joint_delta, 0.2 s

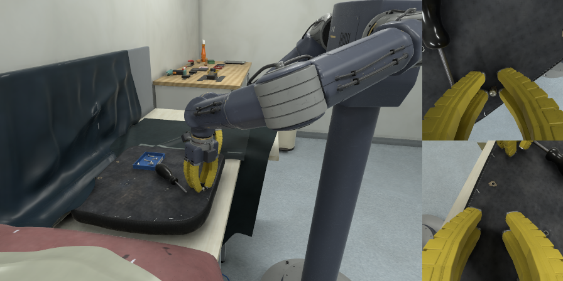R joints 36 30 -53 101 -121 71 -65, 521 3 95, 1 77 -64, 100 1 2, 31. L joints 79 38 -106 103 -128 80 -5, 554 193 82, 4 -3 -100, -78 -63 -1, 15. Camera 548 957 563, -3 -92 -39, -100 3 1

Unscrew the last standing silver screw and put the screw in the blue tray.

R498498499493502500497499 L531493454499555457212499
